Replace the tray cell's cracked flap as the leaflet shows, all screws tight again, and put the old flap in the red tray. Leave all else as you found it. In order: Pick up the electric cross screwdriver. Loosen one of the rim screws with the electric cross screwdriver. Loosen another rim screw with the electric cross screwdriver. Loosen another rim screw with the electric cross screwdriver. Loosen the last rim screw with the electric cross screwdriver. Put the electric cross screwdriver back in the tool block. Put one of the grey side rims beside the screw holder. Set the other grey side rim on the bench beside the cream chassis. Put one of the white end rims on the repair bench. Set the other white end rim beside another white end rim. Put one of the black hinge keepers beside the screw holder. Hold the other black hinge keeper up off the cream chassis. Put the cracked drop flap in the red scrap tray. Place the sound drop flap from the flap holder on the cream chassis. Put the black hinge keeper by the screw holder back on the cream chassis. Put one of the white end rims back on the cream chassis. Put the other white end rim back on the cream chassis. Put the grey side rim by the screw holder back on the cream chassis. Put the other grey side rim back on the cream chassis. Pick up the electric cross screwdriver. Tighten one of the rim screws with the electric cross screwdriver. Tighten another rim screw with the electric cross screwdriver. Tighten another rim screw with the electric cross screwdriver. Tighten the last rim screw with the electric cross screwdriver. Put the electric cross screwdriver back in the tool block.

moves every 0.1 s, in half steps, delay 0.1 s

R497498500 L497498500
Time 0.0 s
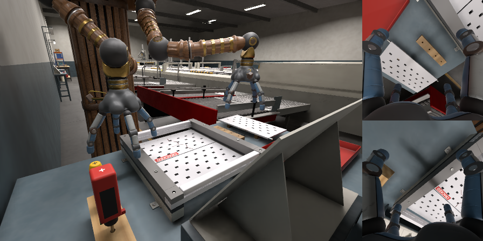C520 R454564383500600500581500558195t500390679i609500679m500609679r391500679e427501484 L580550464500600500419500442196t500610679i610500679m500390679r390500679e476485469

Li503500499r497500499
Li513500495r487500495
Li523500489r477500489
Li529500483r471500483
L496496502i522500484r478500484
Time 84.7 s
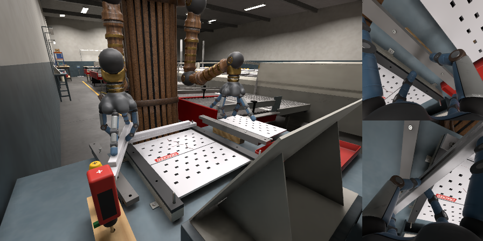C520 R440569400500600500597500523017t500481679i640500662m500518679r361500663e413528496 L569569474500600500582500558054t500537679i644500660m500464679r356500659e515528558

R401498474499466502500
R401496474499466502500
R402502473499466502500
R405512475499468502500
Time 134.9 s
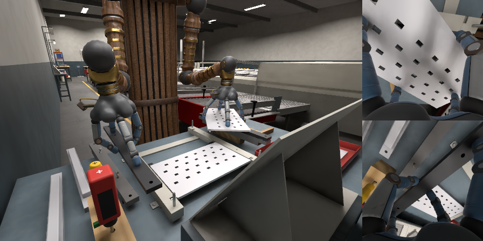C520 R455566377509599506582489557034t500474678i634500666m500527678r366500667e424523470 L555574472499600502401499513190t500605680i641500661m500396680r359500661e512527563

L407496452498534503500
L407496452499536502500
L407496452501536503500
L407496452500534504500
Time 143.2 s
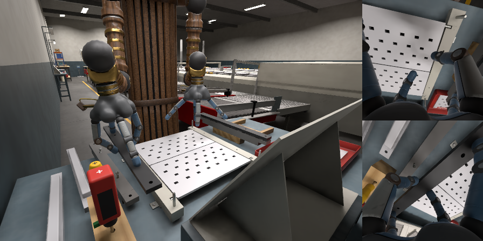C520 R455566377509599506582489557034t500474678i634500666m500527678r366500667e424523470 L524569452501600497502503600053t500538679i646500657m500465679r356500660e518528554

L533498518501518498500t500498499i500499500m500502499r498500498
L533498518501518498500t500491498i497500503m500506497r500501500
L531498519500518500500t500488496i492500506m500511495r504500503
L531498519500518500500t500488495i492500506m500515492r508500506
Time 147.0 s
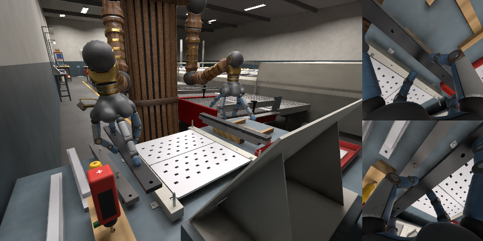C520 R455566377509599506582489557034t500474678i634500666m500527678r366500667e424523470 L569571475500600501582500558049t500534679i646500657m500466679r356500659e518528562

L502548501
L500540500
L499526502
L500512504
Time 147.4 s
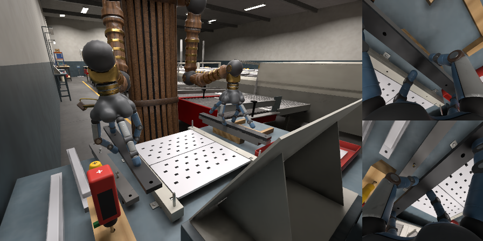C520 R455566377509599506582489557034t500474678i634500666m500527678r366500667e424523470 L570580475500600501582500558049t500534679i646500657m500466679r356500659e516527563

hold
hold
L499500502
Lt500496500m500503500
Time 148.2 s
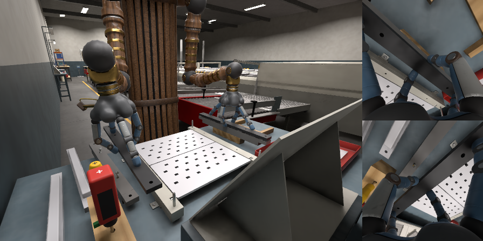C520 R455566377509599506582489557034t500474678i634500666m500527678r366500667e424523470 L570581475500600500582500558039t500528679i646500657m500470679r356500659e516527563

Lt500495497i500500501m500507496r499500499
Lt500487492i496500503m500520489r502500502
Lt500479487i492500506m500532480r506500505
Lt500477486i492500506m500533479r509500507
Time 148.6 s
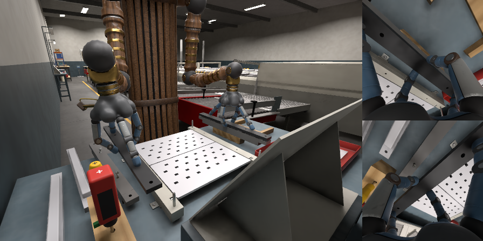C520 R455566377509599506582489557034t500474678i634500666m500527678r366500667e424523470 L570581475500600500582500558034t500526678i641500661m500473679r359500662e516527563

Lt500477487i492500506m500534479r509500507
L499494502i492500506r507500505
L499486502r506500504
L498476499i492500505r506500504
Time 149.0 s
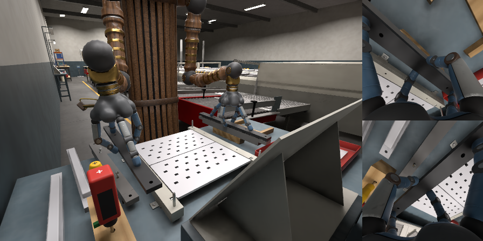C520 R455566377509599506582489557034t500474678i634500666m500527678r366500667e424523470 L569581475500600500581500558034t500526678i638500663m500473678r365500667e516527563

L493468489
R501498503 L482464472
R513504510 L465474446
R527510521 L453488424
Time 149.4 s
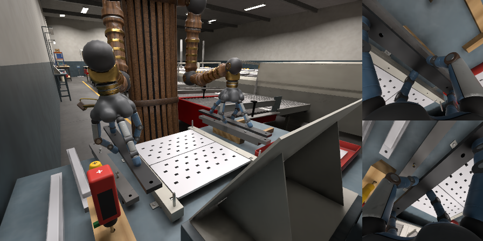C520 R455566377509599506582489557034t500474678i634500666m500527678r366500667e424524470 L567574470500600500581500558034t500526678i638500663m500473678r367500668e519528558

R535514526 L446494415
R538518530 L446496413499502502500
R538522530 L451500423
R534524525 L459502437
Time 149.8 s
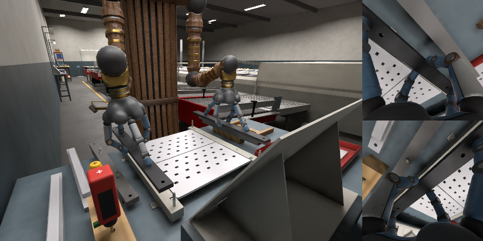C520 R465571383509599506582489557034t500474678i634500666m500527678r366500667e425525475 L554574449500600501582499557034t500526678i638500663m500473678r367500668e524528546

R522526518 L473508460
R508526510 L489512484
R503516507 L495508497
hold
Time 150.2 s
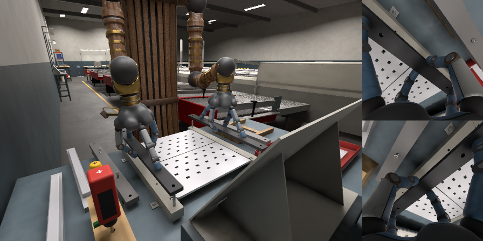C520 R468577385509599506582489557034t500474678i634500666m500527678r366500667e424525477 L550576443500600501582500557034t500526678i638500663m500473678r367500668e525528542

R499496502
hold
hold
R499500502 L502500501498500499500
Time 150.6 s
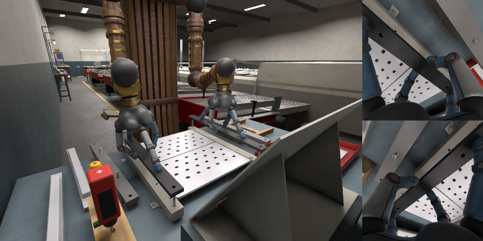C520 R468577385509599506582489557034t500474678i634500666m500527678r366500667e424525477 L550576443500600500582500557034t500526678i638500663m500473678r367500668e525528542

R499502502 L502504501497500501500
R498504503 L501504503497500501500
R501504503 L501504503497500501500
R501504503 L499504502
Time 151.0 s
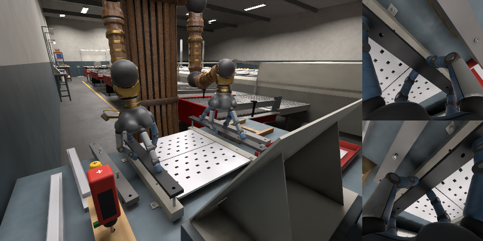C520 R468578386509599506582489557034t500474678i634500666m500527678r366500667e424525477 L550578443500600498582501557034t500526678i638500663m500473678r367500668e525528543

R499504502 L499506502
R499506502 L499506502
R499506502t500522488m500468480 L500506504
L500506504
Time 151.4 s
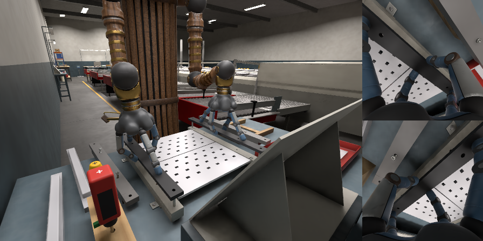C520 R468580385509599506582489557034t500474678i634500666m500527678r366500667e424525478 L550579443500600498582502557034t500526678i638500663m500473678r367500668e525528544

L499506502
hold
hold
hold
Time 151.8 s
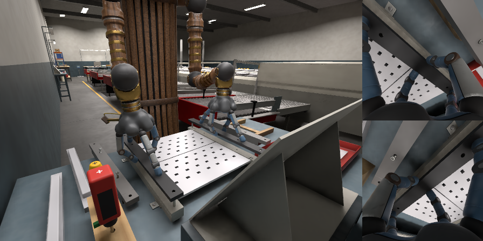C520 R468580385509599506582489557034t500473678i634500666m500527678r366500667e424525478 L550581443499600498582502557034t500526678i638500663m500473678r367500668e525528544

R501508503 L501508503
R501518503 L501520503
R499522502 L499524502
R499522502 L499522502
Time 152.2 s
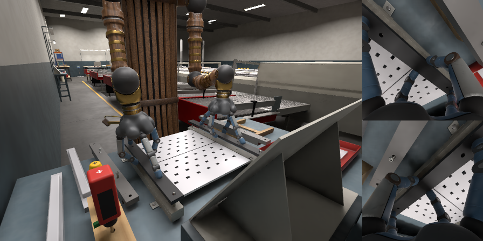C520 R468585386509599506582489557034t500473679i634500666m500527678r366500667e424525478 L550585443499600498582502557034t500526678i638500663m500473678r367500668e524528544

R499522502 L499520502
R499518502 L501518503
R499512502 L501512503
R499508502 L499508502
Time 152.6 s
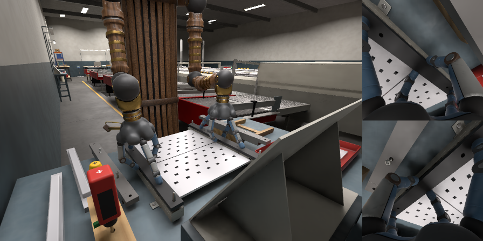C520 R468589385509599506582489557034t500473679i634500666m500527678r366500667e424526478 L550589443499600498582502557034t500526678i638500663m501473678r367500668e524528545

R499504502 L499506502
R499504502 L499508502
L501508503
R502500501 L501508503m499532480r504499503
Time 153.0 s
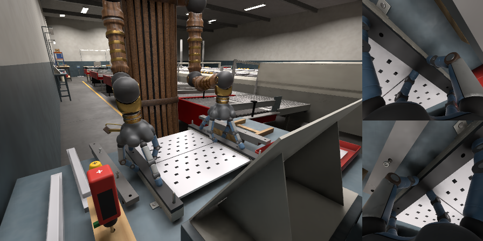C520 R468590386509599506582489557034t500474678i634500666m500527678r366500667e424525478 L550590443499600497582502557033t500527679i638501663m500474678r367501668e524528545

L501508503501502498500
hold
L501508503501500498500
R499502502t500517491i494500504m500475486r506500504 Lt500482490i494500504m499524487r501499501
Rt500506497i498500501m500491496r502500501 Lt500494497i498500501m500509496r501500501
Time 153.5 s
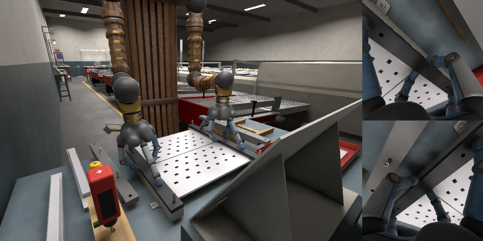C520 R468590386509599506582489557034t500474678i634500666m500527678r366500667e424525478 L550590443499600497582503557033t500527679i638501663m500474677r366501667e524528545

Rt500499500i499500500m500501500r501500500 Lt500501500i500499500m500499500r501500500
Rt500499500i499500500m500501500r501500500 L501508503t500501500i500499500r501500500
Rt500498500i499500501m500502500r500500501 Lt500501500m500498501r502499501
Rt500498500m500502500r501500501 Lt500501499m500497501
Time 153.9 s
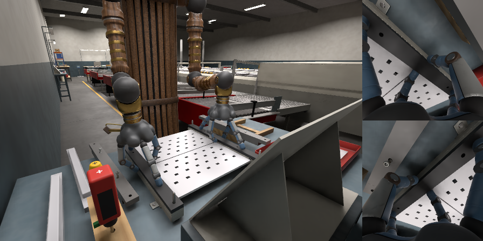C520 R468590385509599506582489557038t500471679i635501665m500529678r366500666e424526478 L550590442499600497582503557037t500529680i639501662m501473677r365502666e524528545

Rm500502500r501500501 Lt500506499i500499500m500492501r500499501
Lt500508499i503499498m499488502r497498498
Lt500506500m499486503r493498495
Rr502500501 Li502500500m499485505r489498491
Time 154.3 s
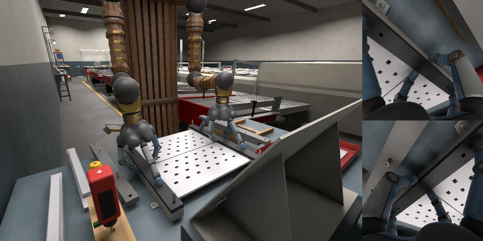C520 R468590385509599506582489557041t500470679i636501665m500531678r365500666e424526478 L550590443499600497582502557046t500536678i641500661m500471675r363501666e524528545

R501498503i498500502m500499500 L499500502i503500498m499485505r491499493
R501484503i497499502 L499486502i503500498m499485506r496500496
R499464502 L499466502m499486505
R499440502i499500500 L498438503t500499500i504500496m500499501r498501498
